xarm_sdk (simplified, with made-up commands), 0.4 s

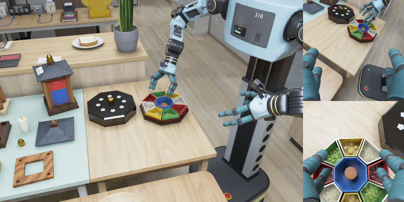R 420 -203 937, 55 27 -79, 44 -90 -1, 84, tips 19 -50 131, 19 51 131, -19 50 132, -19 -50 132. L 422 236 1096, 11 -83 -54, -96 -22 15, 112, tips 19 66 131, 19 -66 131, -19 -66 131, -19 66 131. Base. Camera 1037 668 1611, -44 -69 -57, -84 54 0
right.set_servo_cartesian([419.5, -203.4, 937.1, -179.6, -37.8, 26.0])
right.set_gripper_position(641)
right.move_thumb(18.6, -49.6, 131.3)
right.move_index(18.6, 50.8, 131.5)
right.move_middle(-18.6, 50.2, 131.6)
right.move_ring(-18.6, -50.2, 131.5)
left.set_servo_cartesian([421.5, 235.6, 1096.3, 164.2, -55.6, -63.9])
left.set_gripper_position(850)
left.move_thumb(18.6, 66.1, 131.0)
left.move_index(18.6, -66.2, 131.0)
left.move_middle(-18.6, -66.2, 131.0)
left.move_ring(-18.6, 66.2, 131.0)
base.move(0.0, 0.0, 0.0)

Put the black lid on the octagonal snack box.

right.set_servo_cartesian([506.8, -258.8, 945.9, -179.8, -36.7, 14.9])
right.set_gripper_position(391)
right.move_thumb(18.6, -30.8, 130.9)
right.move_index(18.6, 33.2, 131.1)
right.move_middle(-18.6, 32.7, 131.2)
right.move_ring(-18.6, -32.6, 131.2)
left.set_servo_cartesian([421.9, 235.5, 1096.1, 164.2, -55.6, -63.9])
